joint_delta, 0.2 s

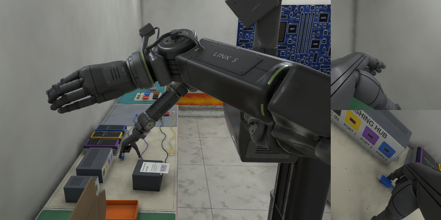R joints 70 64 -113 79 61 -16 43, 518 -415 14, -5 6 -100, 100 0 -5, 61, tips 13 -11 103, 13 88 104, 6 37 63, -8 34 56, -18 32 50. L joints 9 108 22 138 61 -63 130, 464 274 541, 70 -44 -57, -63 -75 -19, 81, tips 13 10 103, 18 -89 104, 3 -89 105, -11 -90 102, -24 -88 86. Torso joints 816. Base. Camera 281 740 681, 5 -94 -34, -100 -5 -1

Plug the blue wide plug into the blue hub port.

R478531523540438492545499t500500500i500500500m500501500r500499500l500500500 B500500500
